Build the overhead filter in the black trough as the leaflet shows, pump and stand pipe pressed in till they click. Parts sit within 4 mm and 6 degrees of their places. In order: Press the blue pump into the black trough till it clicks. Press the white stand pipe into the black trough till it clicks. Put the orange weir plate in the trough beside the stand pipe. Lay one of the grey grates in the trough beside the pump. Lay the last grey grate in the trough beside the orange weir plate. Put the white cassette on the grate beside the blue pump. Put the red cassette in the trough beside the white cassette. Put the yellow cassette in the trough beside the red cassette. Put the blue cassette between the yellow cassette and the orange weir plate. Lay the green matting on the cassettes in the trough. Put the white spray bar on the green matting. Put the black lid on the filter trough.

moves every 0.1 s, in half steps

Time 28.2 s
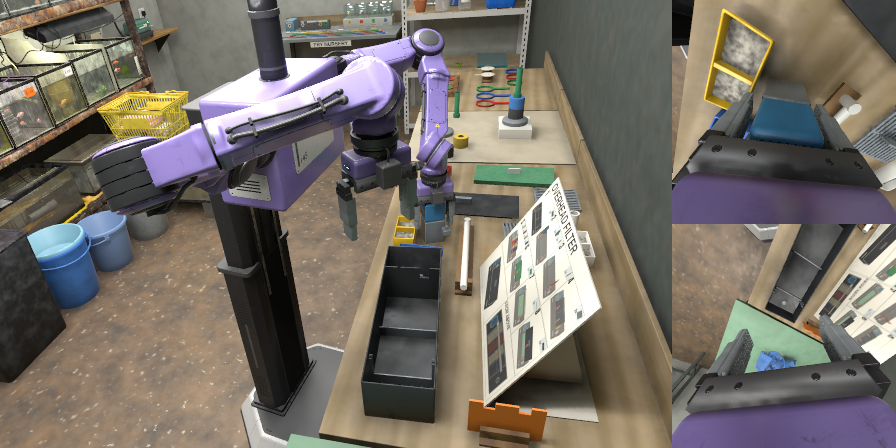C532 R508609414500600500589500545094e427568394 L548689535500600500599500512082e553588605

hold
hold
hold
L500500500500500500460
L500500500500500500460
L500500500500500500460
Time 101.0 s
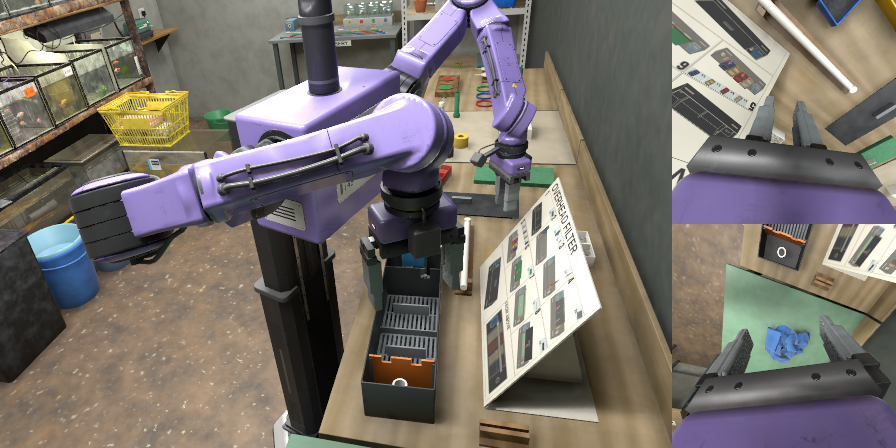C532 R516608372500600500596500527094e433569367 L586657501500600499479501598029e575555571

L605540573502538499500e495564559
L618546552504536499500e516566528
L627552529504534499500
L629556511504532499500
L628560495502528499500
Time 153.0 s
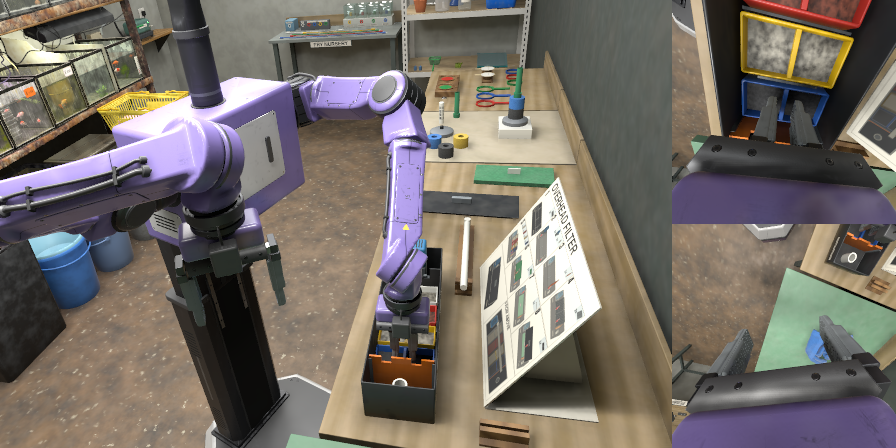C532 R459608370500600500596500528094e376568365 L516686418500600500598500480022e522580485

L503394508e508434533
L520394531500494500500e516428552
L538412559500486500503e523430570
L556442586500480500500e530442585
L568468603500476500500e533456592
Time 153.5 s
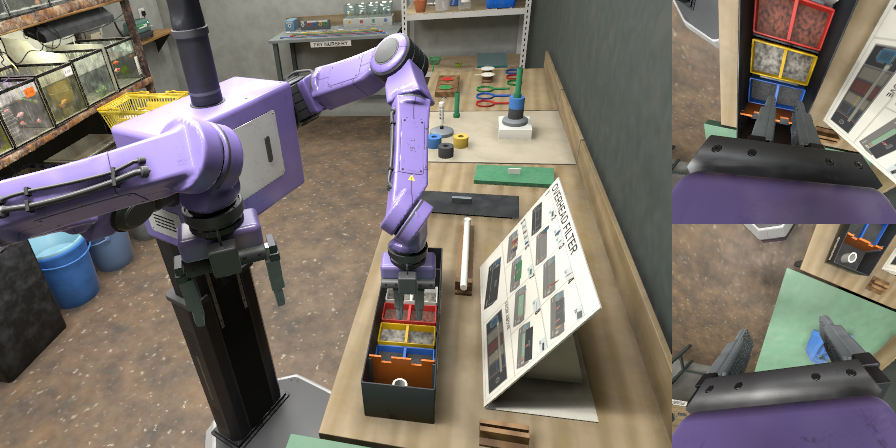C532 R459608370500600500596500528094e376568365 L521666425500600499599499487025e525565497

L574484612503474501500e530466597
L574492614503472501500e527474599
L575494616503474501500e523480600
L575496616500474500503e519484601
L573498616500474500500e515490601
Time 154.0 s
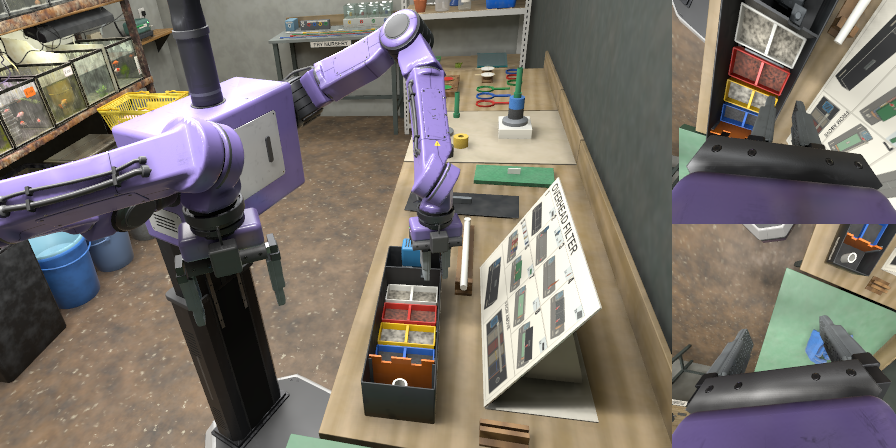C532 R459608370500600500596500528094e376568365 L537663450500600499600500506028e531559519

L575502616502472499500e509496599
L574504614503472501500
L574508614503472501500
L574508614502474499500
L572510614502474499503e495516589
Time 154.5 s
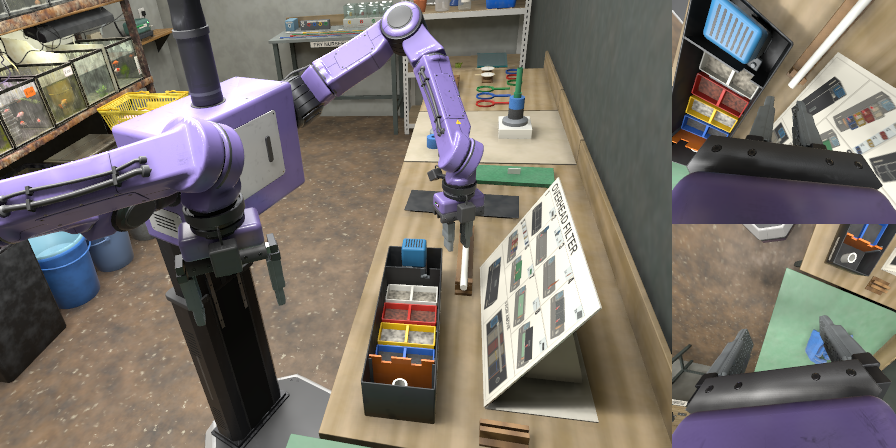C532 R459608370500600500596500528094e376568365 L553664474500600500596500526028e532559540

L572512614500474500500
L574516614500474500500
L574518612500474500500
L574520612502474499500e490530563
L573522610502474499500e491534558
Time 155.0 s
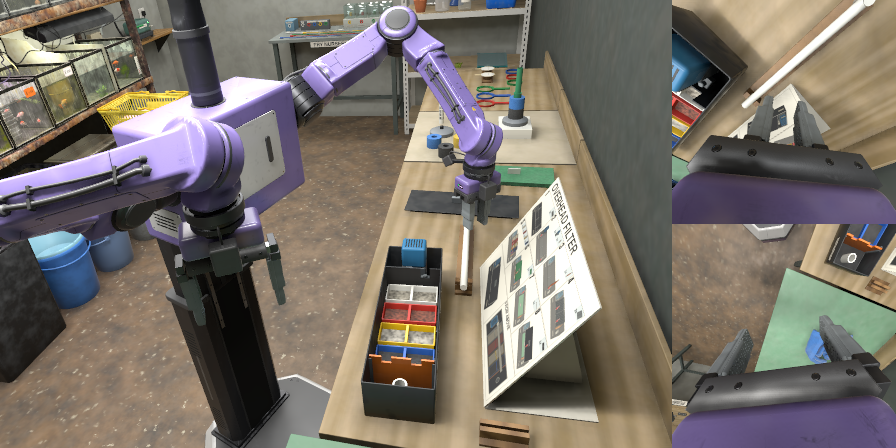C532 R459608370500600500596500528094e376568365 L569667499500600499589501545031e530564557

L571524611502474499503e491536552
L573526610502474499500e492534543
L573528610502474499500e494536536
L573530610502474499500
L570532609500474500500
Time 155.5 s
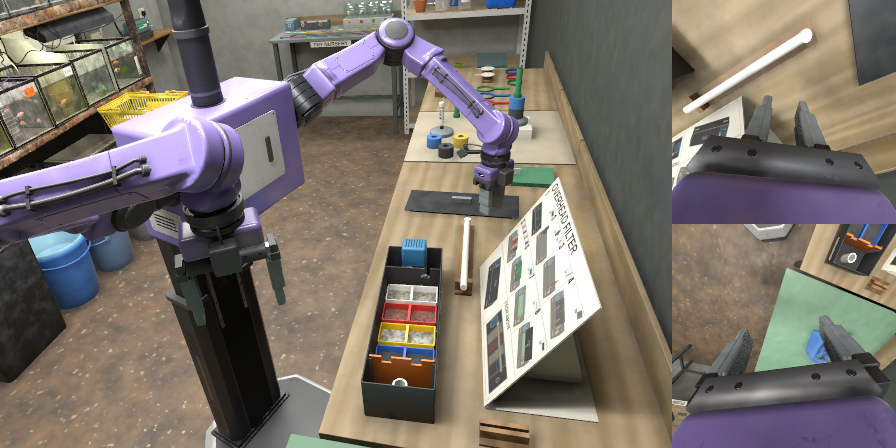C532 R459608370500600500596500528094e376568365 L584672523500600500579501561034e528573567

L570534609502474499500
L570536609502474499500
L568536603501476497500
L566534596499478498500
L549528574499482498500
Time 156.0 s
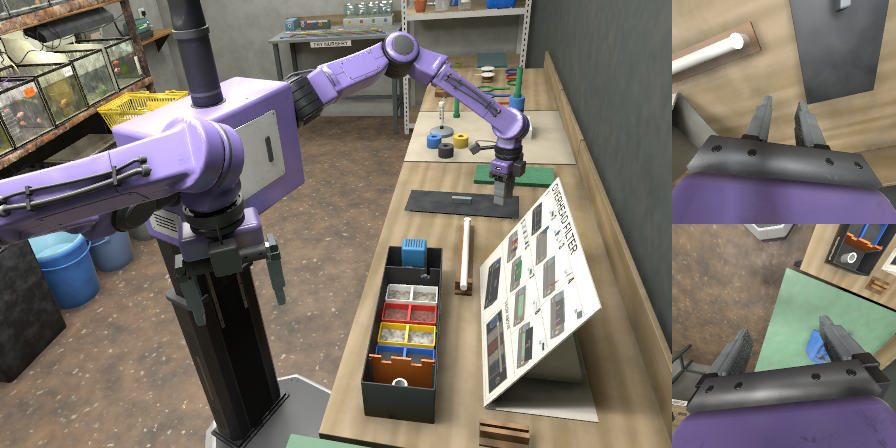C532 R459608370500600500596500528094e376568365 L599680546499600500566501575034e531581566

L535520551501488497500
L519510525501494497500
hold
L503500501
hold
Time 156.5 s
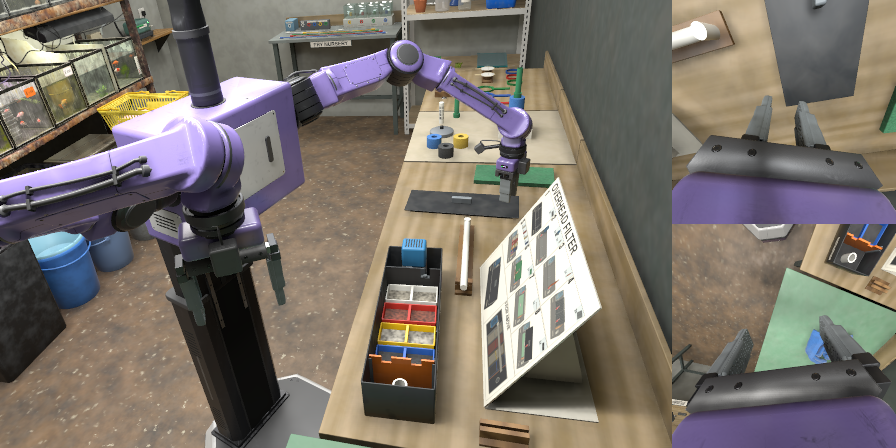C532 R459608370500600500596500528094e376568365 L604683553500600500562500579034e532585564

hold
hold
B500500505
B500500515
B500500527
L499500504 B500500537
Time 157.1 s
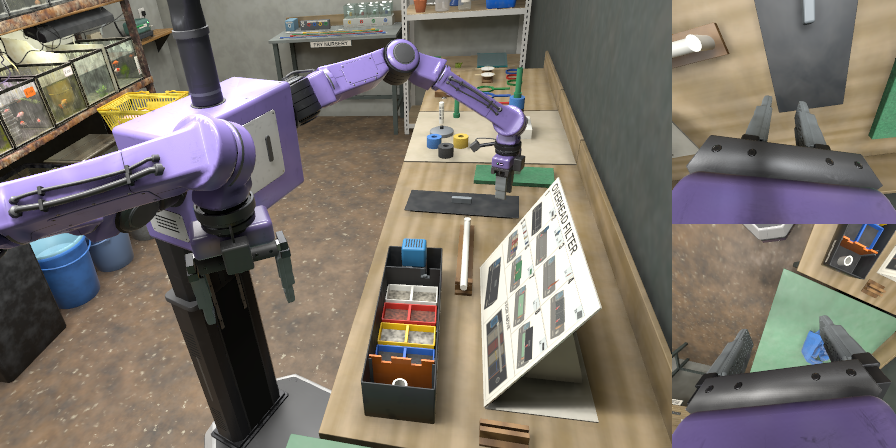C532 R463608371500600500595500531094e381568363 L601683560501600500559500581034e530585569

R503498503 B500500547
B500500556
L499500503 B500500563
R501500502 L499500503500498500500 B500500569
B500500574
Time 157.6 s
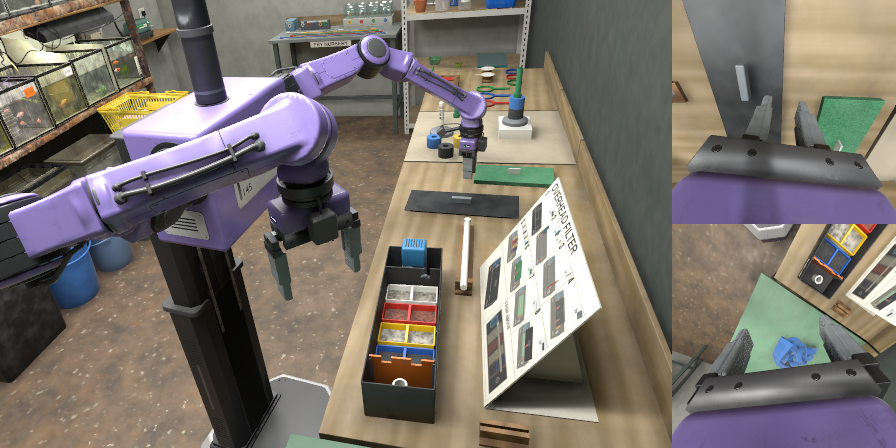C532 R488608384500600500586500550094e409568358 L582683597500600500540500591034e510585590

R501500502 B500500578
B500500581
L498500501 B500500582
B500500581
B500500579
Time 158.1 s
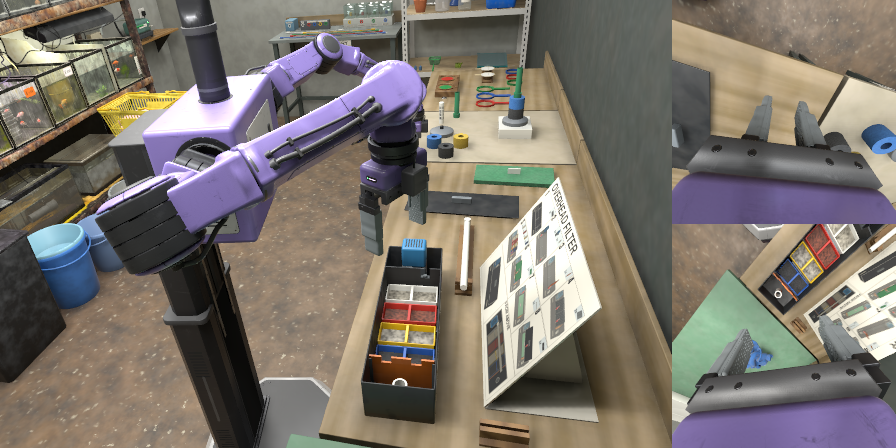C532 R516608409500600500568500573094e448568361 L544683640500600500511500599034e477584613

B500500575
B500500570
B500500563
L502498499 B500500556
R499500498 B500500548
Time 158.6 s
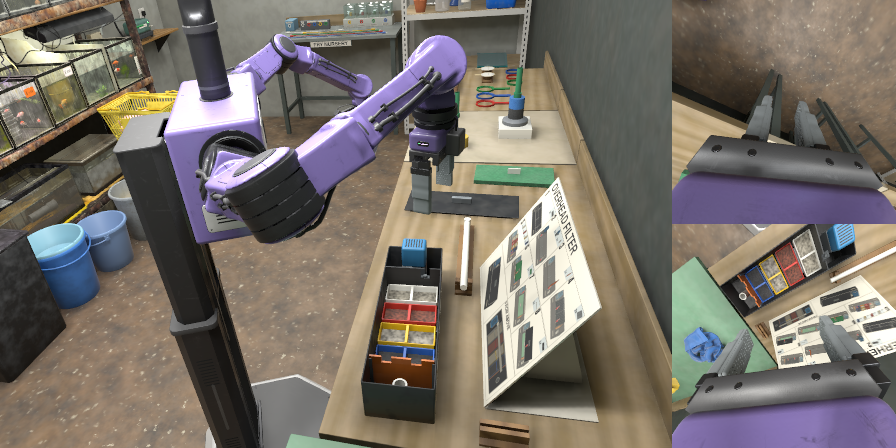C532 R533608435500600500548500588094e479568372 L503683666500600500486500599034e445584623

B500500538
R499500496 L501500497 B500500528
L503500497 B500500517
L505500496500502500500 B501500505
B506500492
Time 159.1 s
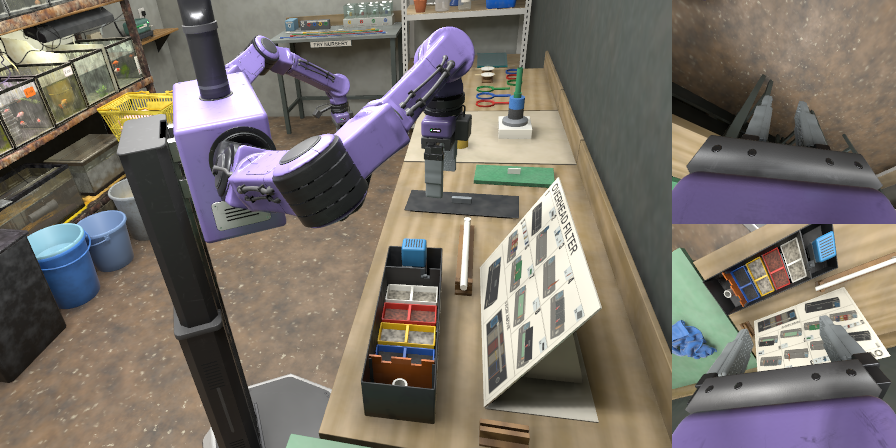C532 R537608446500600500539500592094e490568378 L487683673500600500478500597034e433585625

R501502497 B516500477
R503502497 L506500498 B527499462
B537498449
L512502498 B545498439
R507504495 B551497433
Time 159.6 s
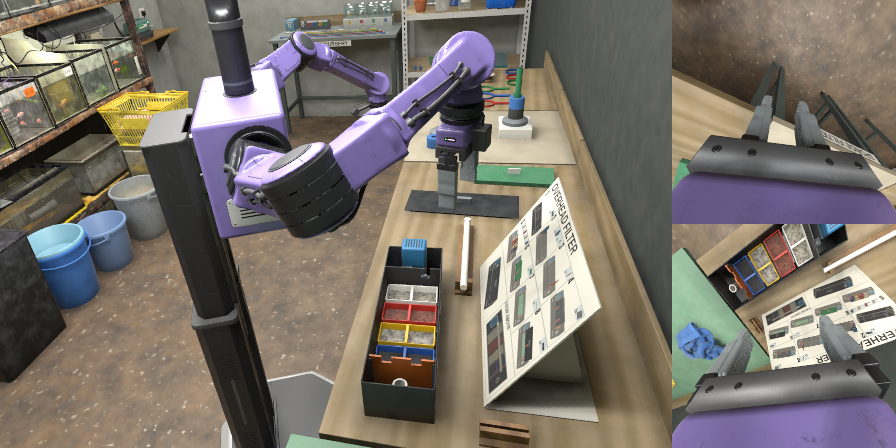C532 R544608432500600500552500585094e487569372 L528683665501600500493500600034e468585625

B554496427
L501498497 B556496424
B555496427
B552497432
B546497438
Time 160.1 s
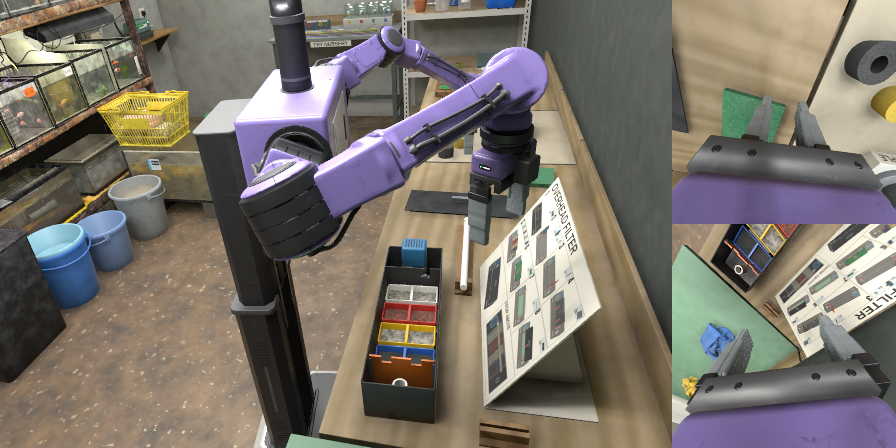C532 R553609405500600500573500568094e481569363 L600683633500600500520500598034e531585611

L496498501500500500500 B539498448
B530498460
L492496503 B519499475
R495496504 L493498505 B508499489
R496496506 L490498508
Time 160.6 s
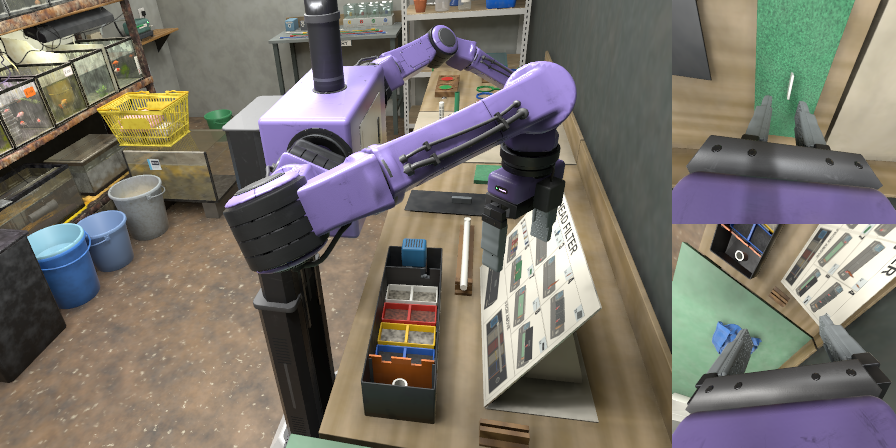C532 R555609391500600500581500558094e478569359 L631683611500600500532500595034e559585599

hold
hold
hold
hold
B500500500
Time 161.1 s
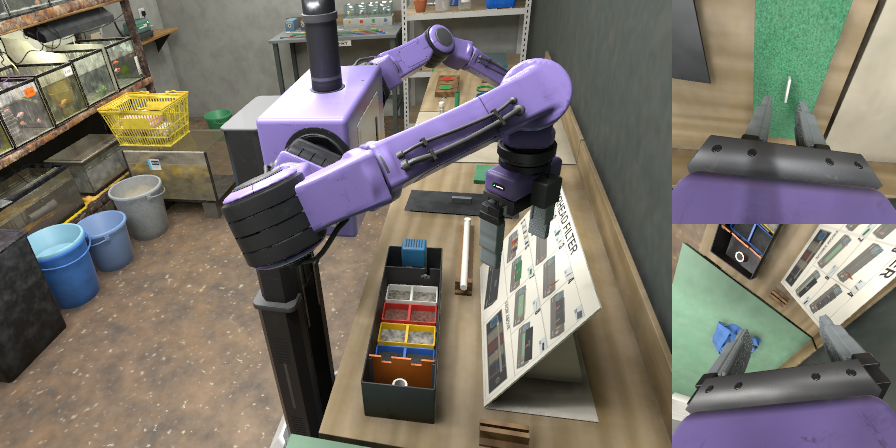C532 R554608392500600500581500558094e478568359 L629683612500600500532500595034e558584599

hold
hold
hold
L497512503
L494526506500498500500
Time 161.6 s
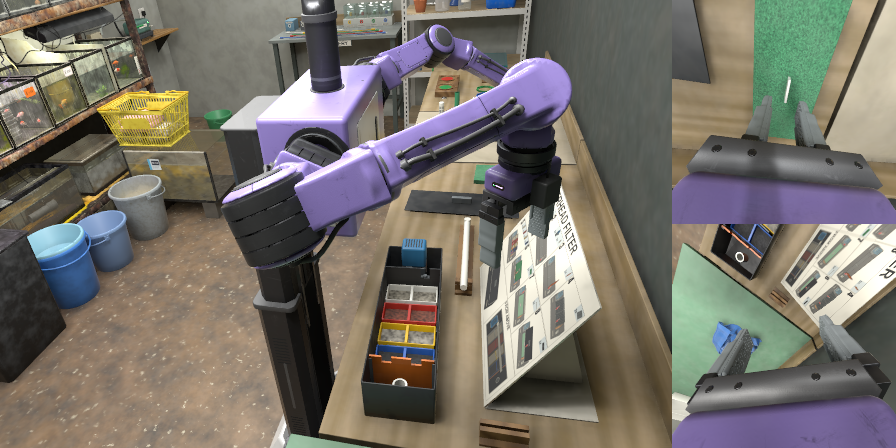C532 R554608392500600500581500558094e478568359 L629683613500600500532500595034e558585599

L491548510500496500500
L489560512
L493560509
L497548503
L500528500
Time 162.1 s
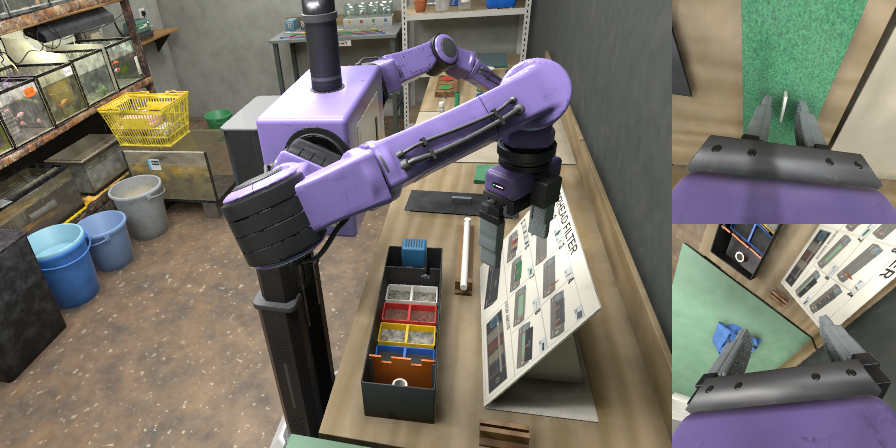C532 R554608392500600500581500558094e478568359 L627694615500600500530500595034e561591597

hold
hold
hold
L498500501500500500466
hold
